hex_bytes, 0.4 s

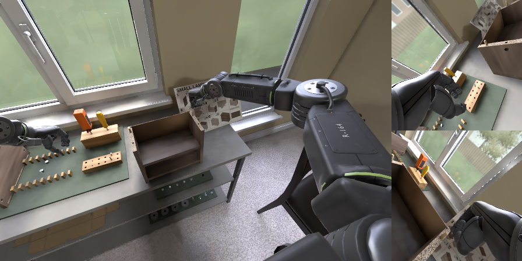R -11 441 609, -12 98 13, -66 -18 73, 0, tips 18 37 68, 14 40 105, 5 37 62, -9 34 56, -19 32 50. L -457 435 366, 0 100 0, -5 0 -100, 18, tips 13 -24 104, 20 -55 105, 5 -55 105, -8 -34 55, -18 -33 50. Base. Head -22 44. Camera 1476, 0 70 72, 100 0 0

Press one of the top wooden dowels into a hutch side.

7F97FC7FC7DB7E6804FFF800800800800800800800800800800800800800800800800800800800800800C64800800800800800800800800800800800800800800800800800800800800
